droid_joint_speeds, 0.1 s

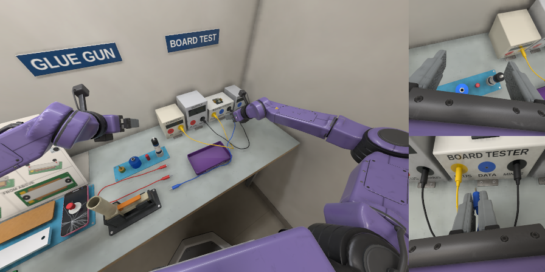R joints 104 64 66 97 78 36 2, 654 -275 857, 67 33 -67, 44 -90 0, 12. L joints 115 64 85 128 44 84 37, 533 188 1007, 74 -10 -67, -14 -99 0, 94. Torso joints 620. Base. Head -13 48. Camera 127 -18 1334, 65 -15 -74, -23 -97 0

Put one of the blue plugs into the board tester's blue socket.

[-0.11, -0.26, -0.01, -0.27, -0.22, -0.07, 0.42, 1.00, 0.00, 0.00, 0.00, 0.01, 0.00, 0.01, 0.00, 0.00, 0.000, 0.000, 0.000, 0.00, 0.00, 0.00]
